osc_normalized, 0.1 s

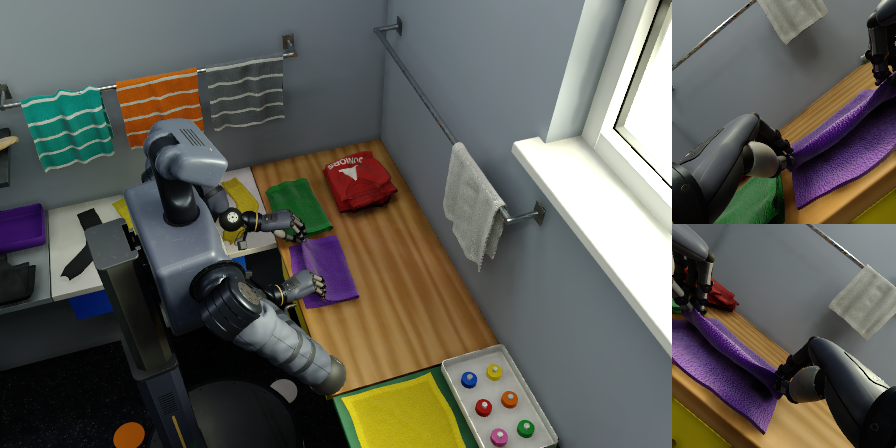R 375 26 862, 60 6 -80, 79 8 60, 1, tips 16 38 125, 22 53 127, 4 54 129, -13 48 122, -28 49 109. L 412 221 862, 57 -21 -80, -75 28 -61, 0, tips 15 -39 125, 21 -54 127, 4 -52 128, -12 -47 122, -28 -49 109. Base. Camera -101 -1083 2397, 30 62 -73, 90 -44 -1

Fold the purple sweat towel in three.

[-0.023, 0.004, -0.031, 0.002, -0.033, 0.007, 1.00, 0.000, 0.000, 0.000, 0.000, 0.000, 0.000, 0.000, 0.000, 0.000, 0.000, 0.000, 0.000, 0.000, 0.000, 0.000, -0.025, 0.006, -0.037, -0.003, -0.016, -0.006, 1.00, 0.000, 0.000, 0.000, 0.000, 0.000, 0.000, 0.000, 0.000, 0.000, 0.000, 0.000, 0.000, 0.000, 0.000, 0.000, 0.000, 0.000, 0.000]
